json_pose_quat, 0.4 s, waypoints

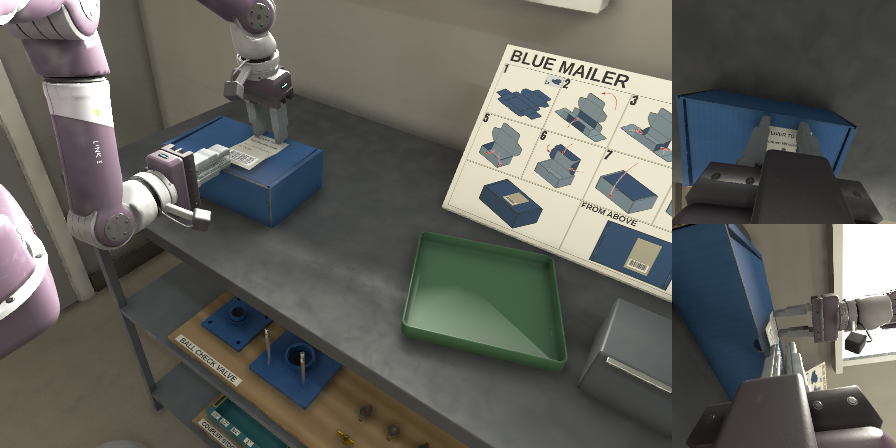R 467 -13 107, 100 8 -3, 3 1 100, 10. L 603 -1 97, 15 2 -99, 8 -100 0, 39. Base. Camera 27 -558 505, 65 45 -62, 59 -80 4
{"right": {"position": [0.467, -0.013, 0.107], "rotation": [0.472, 0.484, 0.529, 0.512], "gripper": 0.010}, "left": {"position": [0.603, -0.001, 0.097], "rotation": [0.005, -0.996, -0.040, -0.075], "gripper": 0.039}, "base": [0.000, 0.000, 0.000]}

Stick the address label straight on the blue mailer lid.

{"right": {"position": [0.456, -0.014, 0.075], "rotation": [0.450, 0.511, 0.553, 0.479]}, "left": {"position": [0.591, -0.002, 0.089], "rotation": [0.009, -0.996, -0.040, -0.075], "gripper": 0.040}}
